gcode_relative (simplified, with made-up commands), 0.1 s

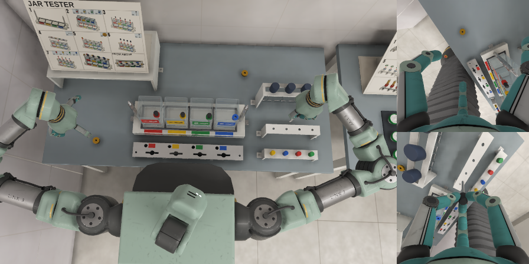R 408 -404 283, 0 0 -100, -100 0 0, 12, tips 0 -14 146, 13 7 146, -12 6 147. L 329 389 300, 0 0 -100, 100 0 0, 124, tips 0 106 132, 45 -26 147, -45 -26 147. Base. Camera 80 -44 1283, 24 0 -97, 3 -100 0

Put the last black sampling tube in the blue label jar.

T1 G91 G1 X2.0 Y27.9 Z3.8 A0.0 B0.0 C0.0 S0.6
T2 G91 G1 X0.0 Y0.0 Z0.0 A0.0 B0.0 C0.0 S124.2
